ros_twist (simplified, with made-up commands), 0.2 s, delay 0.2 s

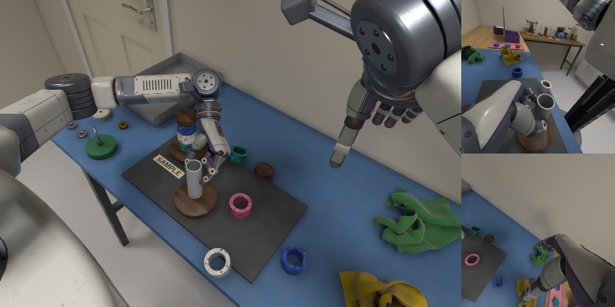R 458 -183 406, 0 0 -100, 100 0 0, 96, tips 15 -12 123, 21 106 124, 4 106 125, -13 107 122, -28 104 102. L 421 92 117, -73 1 -69, 0 100 1, 20, tips 15 -22 124, 15 -68 126, 7 -45 63, -10 -43 56, -22 -42 51. Camera 119 -219 675, 54 39 -74, 63 -78 5

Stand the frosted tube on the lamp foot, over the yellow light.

right_twist: {linear: {x: 0.000, y: 0.000, z: 0.000}, angular: {x: 0.00, y: 0.00, z: 0.00}}
right_gripper: {position: 0.096}
right_thumb: {thumb_x: 0.000, thumb_y: 0.000, thumb_z: 0.000}
right_index: {index_x: 0.000, index_y: 0.000, index_z: 0.000}
right_middle: {middle_x: 0.000, middle_y: 0.000, middle_z: 0.000}
right_ring: {ring_x: 0.000, ring_y: 0.000, ring_z: 0.000}
right_little: {little_x: 0.000, little_y: 0.000, little_z: 0.000}
left_twist: {linear: {x: 0.002, y: 0.000, z: -0.009}, angular: {x: 0.00, y: 0.00, z: 0.00}}
left_gripper: {position: 0.005}
left_thumb: {thumb_x: 0.000, thumb_y: 0.000, thumb_z: 0.000}
left_index: {index_x: 0.000, index_y: 0.000, index_z: 0.000}
left_middle: {middle_x: 0.000, middle_y: 0.000, middle_z: 0.000}
left_ring: {ring_x: 0.000, ring_y: 0.000, ring_z: 0.000}
left_little: {little_x: 0.000, little_y: 0.000, little_z: 0.000}
